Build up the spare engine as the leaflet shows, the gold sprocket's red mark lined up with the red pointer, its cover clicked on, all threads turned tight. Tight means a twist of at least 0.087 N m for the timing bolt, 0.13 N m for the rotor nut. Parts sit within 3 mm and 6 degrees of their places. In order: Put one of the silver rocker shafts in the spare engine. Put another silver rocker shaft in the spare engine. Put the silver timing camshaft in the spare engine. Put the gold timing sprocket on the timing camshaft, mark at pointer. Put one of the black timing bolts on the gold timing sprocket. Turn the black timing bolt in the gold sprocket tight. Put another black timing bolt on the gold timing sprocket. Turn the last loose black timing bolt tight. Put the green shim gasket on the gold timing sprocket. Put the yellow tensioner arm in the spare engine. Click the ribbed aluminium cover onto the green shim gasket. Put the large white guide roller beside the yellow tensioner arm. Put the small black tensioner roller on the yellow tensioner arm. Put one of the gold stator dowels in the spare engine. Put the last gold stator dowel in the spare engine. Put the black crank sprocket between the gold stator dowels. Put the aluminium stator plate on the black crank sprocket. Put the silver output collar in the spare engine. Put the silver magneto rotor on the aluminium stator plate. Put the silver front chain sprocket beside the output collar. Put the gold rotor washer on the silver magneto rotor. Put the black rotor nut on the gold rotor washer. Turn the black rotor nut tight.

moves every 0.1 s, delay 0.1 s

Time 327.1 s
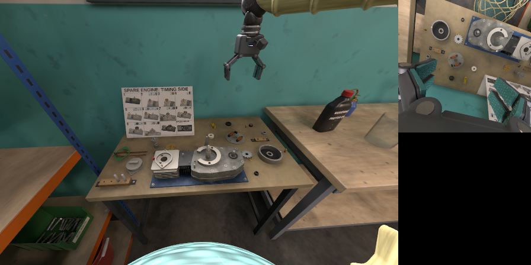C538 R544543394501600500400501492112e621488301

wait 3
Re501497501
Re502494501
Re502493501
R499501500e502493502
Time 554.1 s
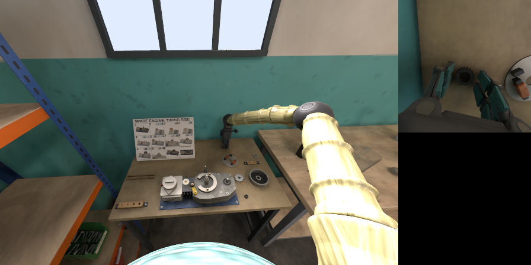C538 R551685446501600500489500401039e605567356

R499499500500500500460
hold
hold
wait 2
R500486500500504500500e504493497
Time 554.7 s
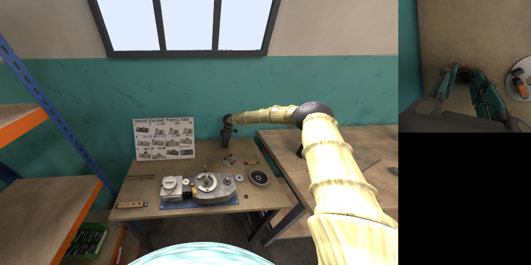C538 R551685446500600500489500401037e605567356

R499471500500510500500e507486495
R499457499500517500500
R499451497500522500500
R499446498499524500500
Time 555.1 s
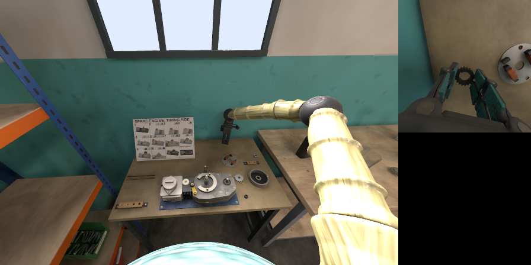C538 R551669446500600501466501406037e607556354

R498446497499524500500e503468491
R498447496499525500500e503468489
R498447495499525500500e502469489
R496447492499525500500
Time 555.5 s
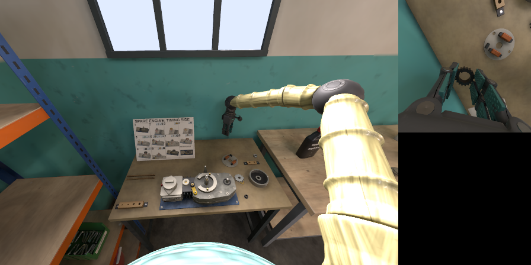C538 R551645444500600500434500425037e609542349

R493450487500524500500
R487463475500524500500
R483478463499525500500e505471484
R480490456499525500500e505474484
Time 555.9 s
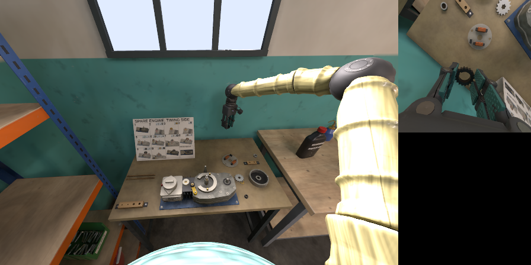C538 R546629434500600501411501454037e610527342

R479497453499524500500e503475485
R477500451499524500500e499475486
R477500451499525500500e496475486
R477500451499525501500
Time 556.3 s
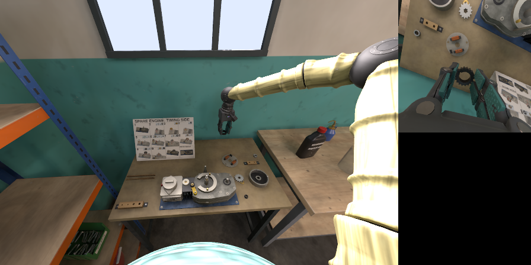C538 R537629413501600501401501489037e610516335

R477500451499524501500
R478500451499524500500e487472487
R478500451499525500500e485473488
R477500451499525500500e482472487
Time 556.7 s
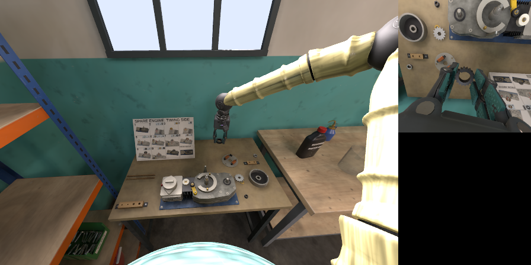C538 R527629392500600501404500526037e605503329

R477499451499524500500e477472486
R478499451499524501500e474471485
R478500451499525501500e471471485
R478500451499525500500e467471485
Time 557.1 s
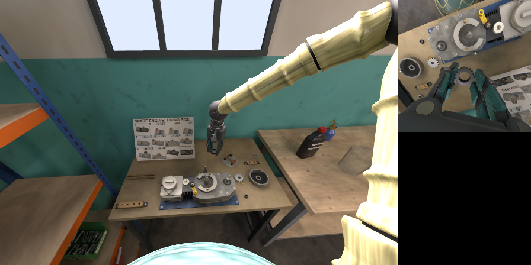C538 R518629371500600500420500560037e593490323

R478503453499524500500e462474485
R482516462499520500500e459483494
R487531473499516500500e457495506
R493544487499509501500e458507519
